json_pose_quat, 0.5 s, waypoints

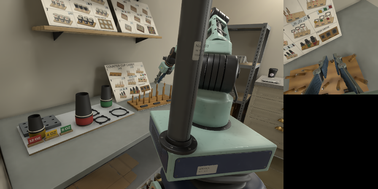R 776 -44 158, 54 24 -80, 41 -91 0, 21. Camera -369 276 445, 93 -16 -33, -16 -99 4
{"arm": {"position": [0.776, -0.044, 0.158], "rotation": [0.066, -0.929, -0.197, -0.306], "gripper": 0.021}}

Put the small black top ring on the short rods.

{"arm": {"position": [0.737, -0.029, 0.163], "rotation": [0.071, -0.914, -0.275, -0.291]}}
